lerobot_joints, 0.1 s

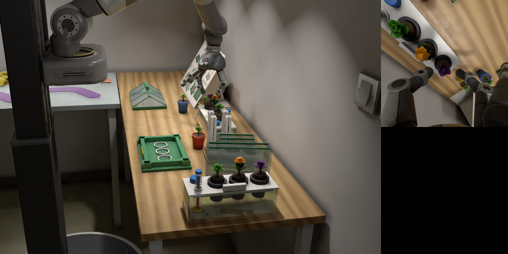R joints 10 58 43 94 -62 55 -95, 603 226 174, -1 5 -100, -70 72 4, 54, tips 0 -39 176, 30 124 157, 0 38 178, -30 125 157. Torso joints 900. Base. Camera 132 -1495 734, 20 90 -38, 98 -21 2
{"j1.pos": 9.5, "j2.pos": 57.8, "j3.pos": 43.4, "j4.pos": 94.4, "j5.pos": -61.8, "j6.pos": 55.0, "j7.pos": -95.4, "grip.pos": 35, "thumb_x.pos": 0.0, "thumb_y.pos": -39.3, "thumb_z.pos": 175.7, "index_x.pos": 30.3, "index_y.pos": 124.5, "index_z.pos": 157.0, "middle_x.pos": 0.0, "middle_y.pos": 37.5, "middle_z.pos": 178.3, "ring_x.pos": -30.3, "ring_y.pos": 125.1, "ring_z.pos": 156.7, "t1.pos": 899.9, "forward.pos": 0.0, "left.pos": 0.0, "turn_left.pos": 0.0}

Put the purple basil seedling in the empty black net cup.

{"j1.pos": 12.6, "j2.pos": 52.7, "j3.pos": 46.6, "j4.pos": 98.4, "j5.pos": -60.3, "j6.pos": 57.5, "j7.pos": -96.5, "grip.pos": 36, "thumb_x.pos": 0.0, "thumb_y.pos": -40.0, "thumb_z.pos": 175.7, "index_x.pos": 30.3, "index_y.pos": 124.0, "index_z.pos": 157.3, "middle_x.pos": 0.0, "middle_y.pos": 37.6, "middle_z.pos": 178.2, "ring_x.pos": -30.3, "ring_y.pos": 124.8, "ring_z.pos": 157.1, "t1.pos": 898.9, "forward.pos": 0.0, "left.pos": 0.0, "turn_left.pos": 0.0}
